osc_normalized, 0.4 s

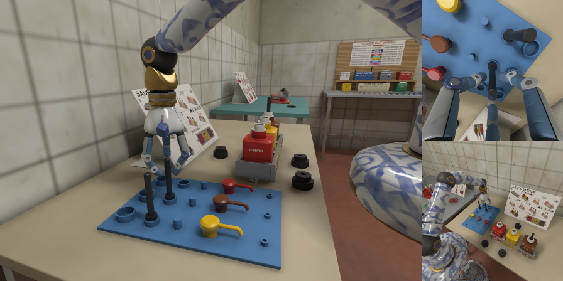R 620 92 98, 0 0 -100, 100 0 0, 26, tips 0 -21 147, 18 11 147, -18 10 147. Base. Camera 346 524 314, 34 -90 -29, -94 -35 -2

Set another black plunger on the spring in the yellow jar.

[0.000, 0.000, 0.000, 0.000, 0.000, 0.000, 0.87, 0.000, 0.060, 0.000, -0.053, -0.026, 0.001, 0.050, -0.023, 0.001, 0.000, 0.000, 0.000]
